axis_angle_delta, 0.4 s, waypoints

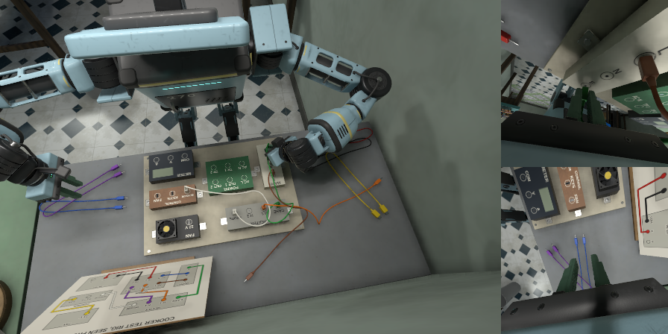R 400 -358 224, 0 18 -98, 100 0 1, 25. L 284 226 71, -53 -31 -79, 51 -86 0, 11. Base. Camera 718 82 932, -40 7 -91, 16 99 0

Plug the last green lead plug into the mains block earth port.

right position: 0.0 0.0 0.0
left position: -0.1 0.0 -1.1; rotation: 0.99 -0.15 -0.04 0.2; gripper: 0.0
base: 0.0 0.0 0.0
